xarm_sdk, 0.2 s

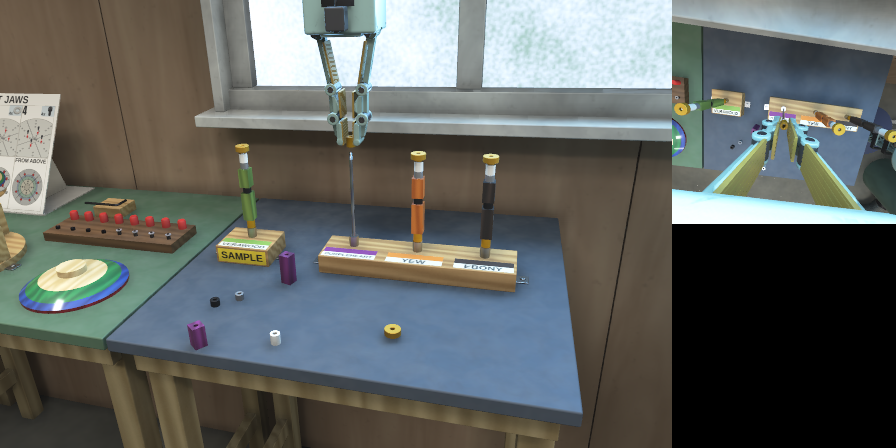R 819 -220 258, 0 0 -100, -100 2 0, 15. Base. Camera 562 721 515, 27 -87 -41, -96 -28 -5
arm.set_servo_cartesian([819.0, -219.6, 258.0, 179.8, 0.1, -90.9])
arm.set_gripper_position(71)
base.move(0.0, 0.0, 0.0)

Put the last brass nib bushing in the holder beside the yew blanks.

arm.set_servo_cartesian([819.0, -219.6, 256.0, 179.8, 0.1, -90.9])
arm.set_gripper_position(45)
base.move(0.1, 0.0, 0.0)
